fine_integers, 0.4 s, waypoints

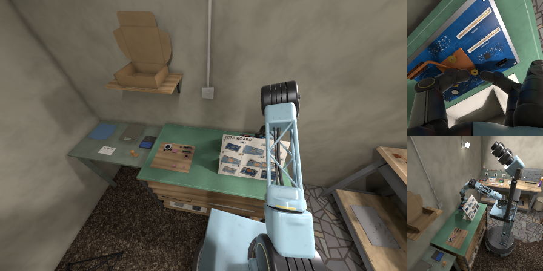R 816 -65 879, -2 -3 -100, -54 -84 4, 19, tips 0 -22 158, 30 121 161, 0 20 161, -30 120 161. Base. Head 15 48. Camera 16 224 1741, 65 17 -74, 26 -97 0
81579,-6472,87911,29815,-8665,-218,1910,0,-2242,15811,3034,12054,16070,0,1998,16053,-3034,12036,16083,0,0,0,2601,8362

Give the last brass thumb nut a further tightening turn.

81716,-6451,89022,30969,1507,-25,1816,0,-2143,15805,3034,12287,15825,0,2025,16037,-3034,12443,15758,-1,0,0,2605,8362
